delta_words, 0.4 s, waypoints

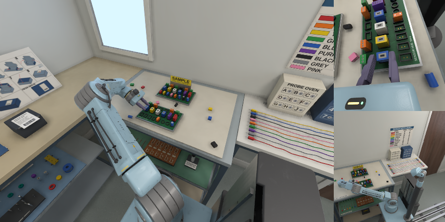R -132 580 649, 76 53 -38, -45 0 -89, 31. Base. Head -63 43. Camera 625, 0 68 73, 100 0 0

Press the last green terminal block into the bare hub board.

R left 3 up 39 away 3 ccw 2 tipleft 1
